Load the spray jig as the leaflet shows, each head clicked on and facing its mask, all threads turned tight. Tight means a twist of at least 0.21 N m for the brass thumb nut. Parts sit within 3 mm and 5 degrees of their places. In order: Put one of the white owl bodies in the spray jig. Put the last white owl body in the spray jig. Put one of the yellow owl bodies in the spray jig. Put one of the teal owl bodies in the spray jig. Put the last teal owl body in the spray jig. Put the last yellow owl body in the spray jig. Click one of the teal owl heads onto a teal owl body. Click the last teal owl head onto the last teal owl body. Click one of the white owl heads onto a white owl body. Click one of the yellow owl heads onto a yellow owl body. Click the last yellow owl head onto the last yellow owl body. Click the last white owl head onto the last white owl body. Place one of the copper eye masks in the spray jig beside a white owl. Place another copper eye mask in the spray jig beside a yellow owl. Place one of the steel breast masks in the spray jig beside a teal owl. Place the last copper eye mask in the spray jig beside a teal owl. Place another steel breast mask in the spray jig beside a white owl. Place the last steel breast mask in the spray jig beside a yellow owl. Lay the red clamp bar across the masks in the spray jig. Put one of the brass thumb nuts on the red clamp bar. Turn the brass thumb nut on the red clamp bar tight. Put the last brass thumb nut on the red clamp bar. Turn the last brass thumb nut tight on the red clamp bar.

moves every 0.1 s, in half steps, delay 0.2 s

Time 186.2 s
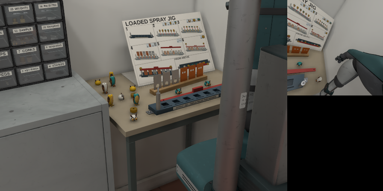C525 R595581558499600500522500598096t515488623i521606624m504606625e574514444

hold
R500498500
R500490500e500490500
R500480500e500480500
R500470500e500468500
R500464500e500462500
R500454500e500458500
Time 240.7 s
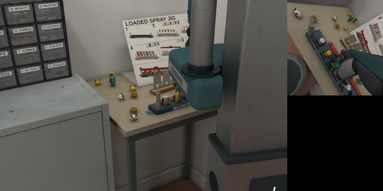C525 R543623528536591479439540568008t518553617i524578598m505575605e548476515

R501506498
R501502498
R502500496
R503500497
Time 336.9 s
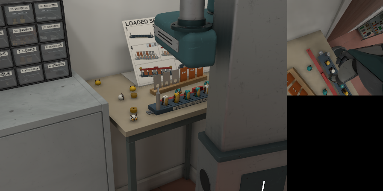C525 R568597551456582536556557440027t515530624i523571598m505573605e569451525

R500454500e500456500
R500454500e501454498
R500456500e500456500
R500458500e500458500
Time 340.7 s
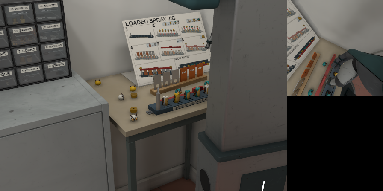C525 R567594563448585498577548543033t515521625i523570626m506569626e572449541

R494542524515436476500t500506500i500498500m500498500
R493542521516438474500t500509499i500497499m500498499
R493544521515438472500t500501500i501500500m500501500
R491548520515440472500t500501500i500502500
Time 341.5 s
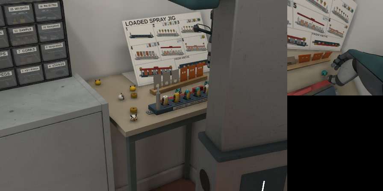C525 R566614571492599488520514597027t515525624i523568625m507568625e568472547

R498546504505490494500
R500526500
hold
R500500500
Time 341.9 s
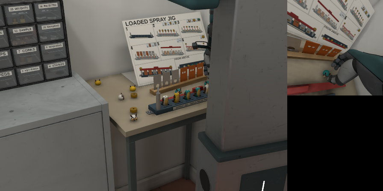C525 R566625573502600491507508599028t515525625i524568625m507568625e567482548

hold
R498502499
R498512499507500499500
R496522498513500499500
R497526497512500499500
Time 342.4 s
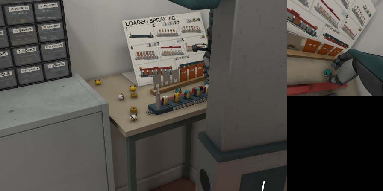C525 R566625573502600492507508599028t515525625i524568625m507568625e567482548

R498524499507500499500
R500522500504500500500
R500518500
R500510500
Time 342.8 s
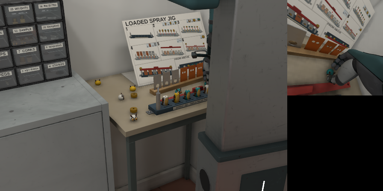C525 R566631573502600499507501600028t515525625i524568625m507568625e567490547

hold
hold
hold
Rt500506500i500496500m500495500
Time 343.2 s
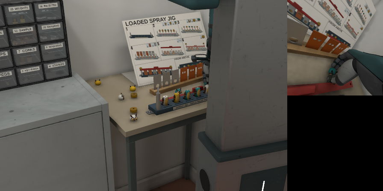C525 R566633573502600500507500600028t515525625i524568625m507568625e567492547

hold
Rt500506500i500496500m500495500
Rt500500499i500496500m500501499
Rt500503499i501500500m500499499
Rt500507498i500499499m500497499
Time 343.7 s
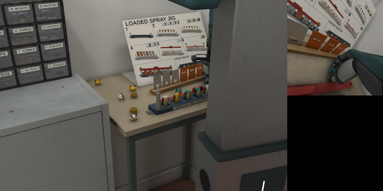C525 R566633573502600500507500600022t515528625i524565625m507565626e567492547

Rt500510498i499498499m500495499
Rt500508498m500496499
Rt500506499
Rt500506499
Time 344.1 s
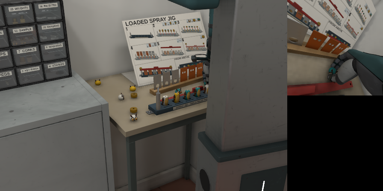C525 R566633573502600500507500600021t515529624i524565625m507565625e567492547

hold
hold
Rm500496499
Rt500507498
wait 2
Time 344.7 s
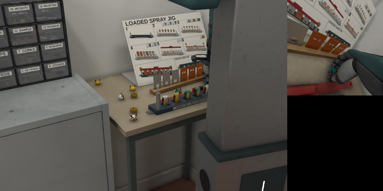C525 R566633573502600500507500600021t515529625i523565625m507565625e567492547

Rt501511497i500495499m499493498
Rt501517495i499492498m499491496
Rm499491496
R501498498t501517495i499492498
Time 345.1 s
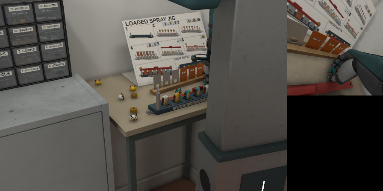C525 R566633573502600500507500600020t516530624i524565625m506565626e567492547

R495486491t501518495
R489470480
R478458455499496502500t501518494i499492497m500491497
R467450431500494500500
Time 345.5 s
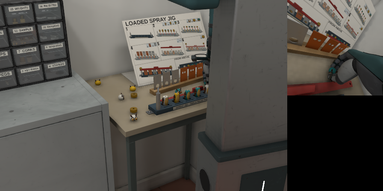C525 R565632572502600500507500600019t516530624i524564625m506564625e566491547

R460450412500492500500
R456454406499490502500
R455468404499490502500
R456480406499488502500
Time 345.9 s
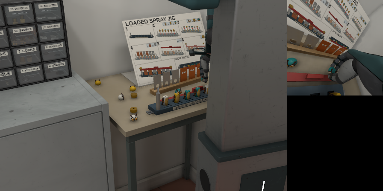C525 R558621557501600500503500600017t516531624i524565625m506563625e561482548

R464494423499488502500
R473502447499492502500
R486506472499496502500
R494502489
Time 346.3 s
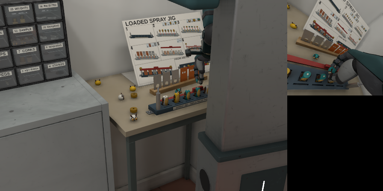C525 R551617540501600500495500600017t516531624i524565625m506563625e554485548

Ri498490497m500492497
hold
R497502501499496497500
R497504501500476485500
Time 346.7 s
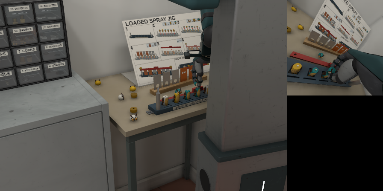C525 R550618537500600500494500600017t516531624i524565625m506563625e553485548

R496506498503458473500
R496508498503464477500
R496512498501480487500
R498512499500492496500
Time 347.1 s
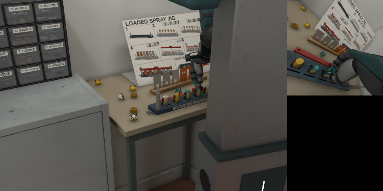C525 R550618537510599501479501598017t516531624i524565625m506563625e551486548

R500512500
hold
hold
hold
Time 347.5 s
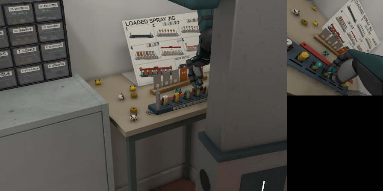C525 R549620537516599503470502595017t515531624i524564625m506563625e550488547

R500500500t500509498i499496499m500496499
R500496500t500501500i500501500m500501500
R502496501t500498500i500502500m500502500
Rt500497500i500504500m500504500
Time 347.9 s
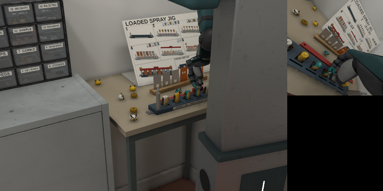C525 R549620537516599503470502595018t515530624i524564625m506563625e550487547

Rt500492500i500507500m500508500
Ri500508501
Ri500503501
hold
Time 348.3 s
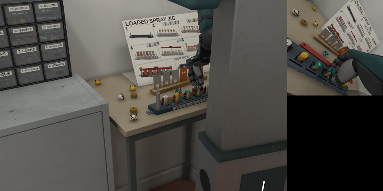C525 R549620537516599503470502595030t515525624i524570625m506569625e550487548

hold
hold
hold
R498480499t500501500i500499500
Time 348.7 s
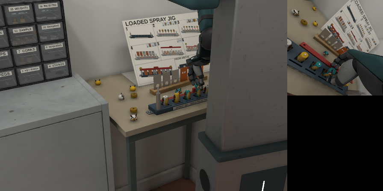C525 R549620537516599503470502595035t515522624i524572626m506572625e550487548

R497462503499500502500t500506499i500496499m500498499
R487456514497508507500t500504500i500497500m500496500
R474464528495518517500t500506499i500497499m500498499
R465490539494524524500t500500501i500499500m500498500
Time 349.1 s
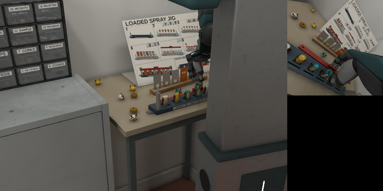C525 R548614538514599502472502596029t515525624i524569625m506570625e549480548

R459522543493528525500t500504500i500498500m500499500
R455550548490534528500t500498500i500500501m500499501
R451562551489536530500t500499500
R460554541491530525500i500501500
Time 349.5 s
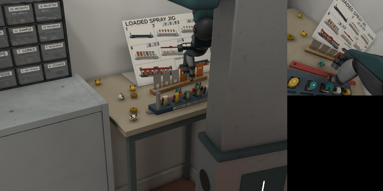C525 R539617547495600495491504600025t515528624i524567625m506569625e544479547

R473536527495520517500
R487516514499510508500
hold
R499500502
